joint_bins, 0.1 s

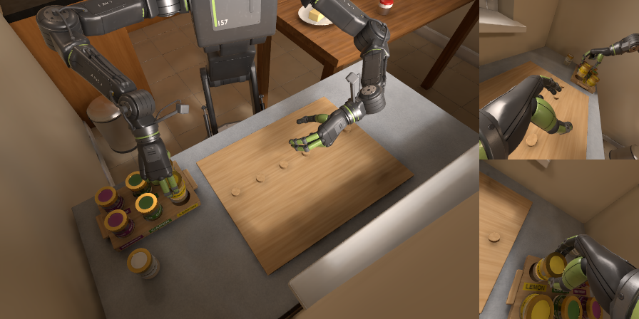R joints 106 57 -119 98 69 -45 49, 565 -297 988, 0 0 -100, 100 6 0, 52, tips 14 12 124, 24 80 126, 6 79 126, -10 43 56, -22 42 51. L joints 51 45 -56 84 124 -53 1, 494 92 993, -45 -75 -49, -86 51 0, 73, tips 15 -3 124, 23 -91 126, 6 -91 125, -10 -40 66, -21 -39 60. Torso joints 462. Base. Camera 979 -170 1650, -55 9 -83, 22 97 -4

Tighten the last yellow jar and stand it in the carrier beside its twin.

126 128 128 128 125 130 130 99 128 128 128 128 128 128 128 128 128 128 128 128 128 128 128 128 128 128 128 128 128 128 194 128 128 128 128 128 128 128 128 128 128 128 128 128 128 128 128 128 128 128
